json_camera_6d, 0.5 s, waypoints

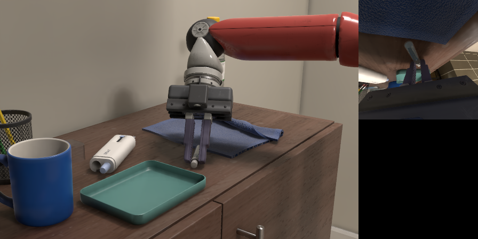R 27 61 798, -11 94 -33, 98 5 -17, 13. Camera 306, 1 -96 -29
{"arm": {"position": [0.027, 0.061, 0.798], "rotation": [0.141, 0.346, 0.927, 0.984, 0.053, -0.170], "gripper": 0.013}}

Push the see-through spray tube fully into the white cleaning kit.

{"arm": {"position": [0.000, 0.027, 0.769], "rotation": [0.153, 0.345, 0.926, 0.982, 0.055, -0.183], "gripper": 0.000}}
